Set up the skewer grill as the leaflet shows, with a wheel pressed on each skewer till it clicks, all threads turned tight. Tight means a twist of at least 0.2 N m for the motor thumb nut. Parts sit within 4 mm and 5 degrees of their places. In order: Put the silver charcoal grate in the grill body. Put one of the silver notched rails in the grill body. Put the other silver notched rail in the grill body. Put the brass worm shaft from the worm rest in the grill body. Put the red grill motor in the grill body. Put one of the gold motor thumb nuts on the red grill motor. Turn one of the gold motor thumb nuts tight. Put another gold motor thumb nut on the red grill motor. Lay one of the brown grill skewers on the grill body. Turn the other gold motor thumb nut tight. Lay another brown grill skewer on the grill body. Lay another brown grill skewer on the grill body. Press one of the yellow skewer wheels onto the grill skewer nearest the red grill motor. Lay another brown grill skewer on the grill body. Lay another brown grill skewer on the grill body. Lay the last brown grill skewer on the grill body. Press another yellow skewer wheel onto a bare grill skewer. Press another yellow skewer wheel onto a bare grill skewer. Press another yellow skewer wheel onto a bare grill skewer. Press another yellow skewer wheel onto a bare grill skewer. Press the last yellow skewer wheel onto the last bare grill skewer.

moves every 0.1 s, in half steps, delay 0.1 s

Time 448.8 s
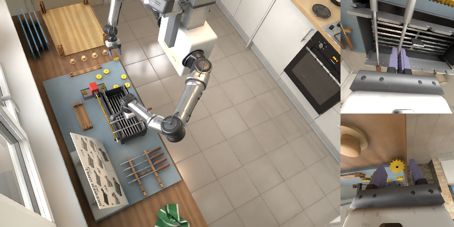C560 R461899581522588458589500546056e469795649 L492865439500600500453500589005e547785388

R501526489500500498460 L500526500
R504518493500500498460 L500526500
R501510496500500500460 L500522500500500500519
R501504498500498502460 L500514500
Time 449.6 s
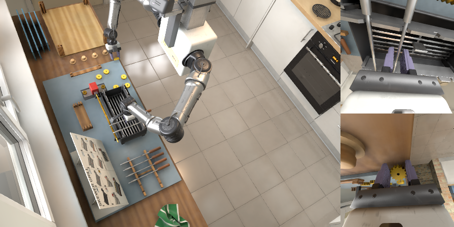C560 R461904579522588458589500546038e466798646 L492871439500600500454500589023e546789389

hold
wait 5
R504498499502500500500 L502490500
R503494497507500502500 L501478498
R502486491514500507500 L504462491
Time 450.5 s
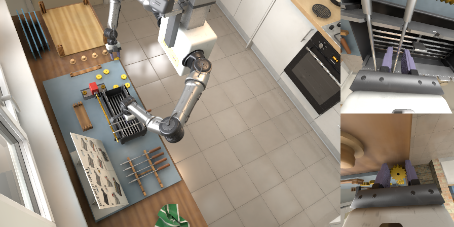C560 R462904579522589459589500546038e466798646 L493870439500600500454500589024e546789389

R499478488519500510500 L509452479500500500503
R500474484526498512500 L518448458e547464480
R502472483531500515500 L528452439e564462476
R499472480533500518500 L535466419
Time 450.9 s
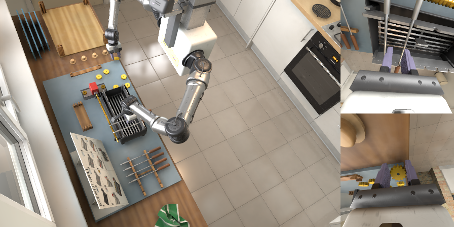C560 R462899576515595473588499547038e465797645 L495861433500600500454500589024e552784386

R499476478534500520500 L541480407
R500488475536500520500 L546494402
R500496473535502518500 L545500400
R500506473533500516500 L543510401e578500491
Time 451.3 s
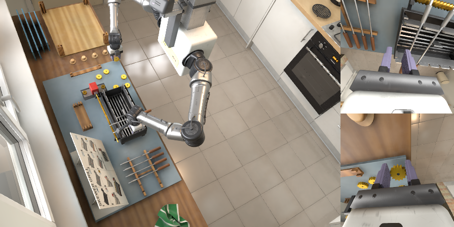C560 R462895572501600498588500547038e460799639 L504857415500600500454500589027e570780382

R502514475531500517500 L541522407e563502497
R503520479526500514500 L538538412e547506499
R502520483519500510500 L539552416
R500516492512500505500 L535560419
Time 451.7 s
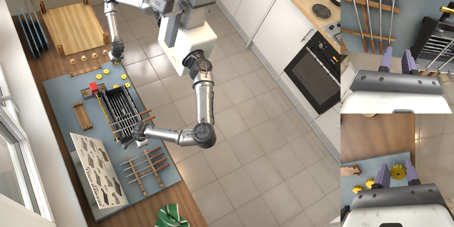C560 R462898567491598518589500546039e452806625 L512862395500600500454500589027e583781381

R499514496505500503517 L536566423
L536568423
R500504500 L536568423
L532566424
